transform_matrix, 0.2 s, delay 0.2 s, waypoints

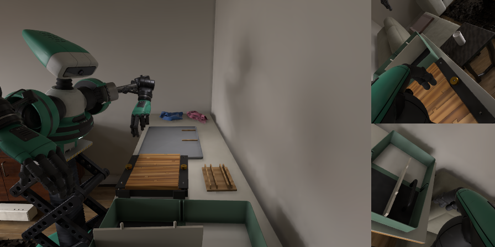R 400 -524 297, 0 0 -100, 100 -2 0, 96, tips 15 -12 123, 21 106 124, 4 106 125, -13 107 122, -28 104 102. L 396 11 231, 2 -1 -100, -3 100 -1, 70, tips 15 -4 124, 24 -89 125, 7 -89 125, -10 -41 66, -21 -39 60. Base. Camera 767 -884 566, -17 94 -30, 98 18 0
right matrix: 0.015 1.000 -0.005 0.400 1.000 -0.015 0.002 -0.524 0.002 -0.005 -1.000 0.297; gripper: 0.096; thumb: 0.015 -0.012 0.123; index: 0.021 0.106 0.124; middle: 0.004 0.106 0.125; ring: -0.013 0.107 0.122; little: -0.028 0.104 0.102
left matrix: -0.999 -0.035 0.018 0.396 -0.035 0.999 -0.008 0.011 -0.017 -0.009 -1.000 0.231; gripper: 0.070; thumb: 0.015 -0.004 0.124; index: 0.024 -0.089 0.125; middle: 0.007 -0.089 0.125; ring: -0.010 -0.041 0.066; little: -0.021 -0.039 0.060
base: 0.000 0.000 0.000

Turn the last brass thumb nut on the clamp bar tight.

right matrix: 0.000 1.000 -0.002 0.400 1.000 0.000 0.000 -0.524 0.000 -0.002 -1.000 0.297
left matrix: -0.929 -0.370 0.007 0.420 -0.370 0.929 -0.003 0.127 -0.006 -0.005 -1.000 0.238; gripper: 0.069; middle: 0.006 -0.090 0.125; ring: -0.010 -0.040 0.065
